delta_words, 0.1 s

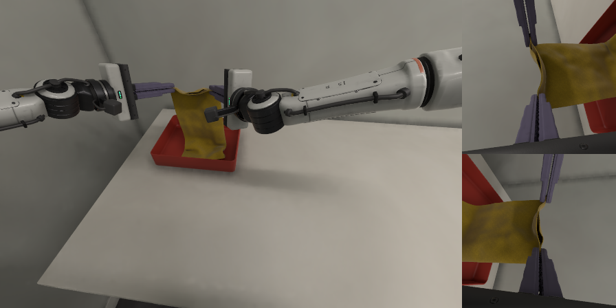R -49 246 510, -44 25 86, 3 -96 29, 3. L -187 248 528, 62 26 74, -4 95 -30, 3. Base. Head 0 45. Camera 1305, 0 71 71, 100 0 0

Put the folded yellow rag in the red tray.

R right 2 down 12 away 15 tipnear 2 close 2 L right 1 down 12 away 15 tipnear 2 close 3 B500500500 E500500
